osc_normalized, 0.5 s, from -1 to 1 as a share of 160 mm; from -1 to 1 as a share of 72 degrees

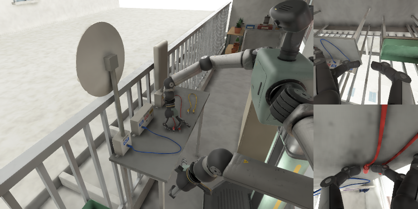R 531 -117 3, -22 45 -86, -93 -35 5, 22, tips 0 -20 128, 23 104 127, 0 19 130, -23 103 129. L 443 400 169, 43 -29 -86, 34 93 -14, 22, tips 0 21 129, 23 -101 131, 0 -19 131, -23 -103 129. Base. Camera 386 882 866, 21 -81 -55, -97 -23 -3

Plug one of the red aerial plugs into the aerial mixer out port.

[0.000, 0.000, 0.000, 0.000, 0.000, 0.000, 0.77, 0.000, 0.031, -0.005, 0.000, -0.003, 0.004, 0.000, -0.032, -0.002, 0.000, 0.000, 0.000, 0.000, 0.000, 0.000, 0.000, 0.000, 0.000, 0.65, 0.000, 0.000, 0.000, 0.000, 0.000, 0.000, 0.000, 0.000, 0.000, 0.000, 0.000, 0.000, 0.000, 0.000, 0.000]
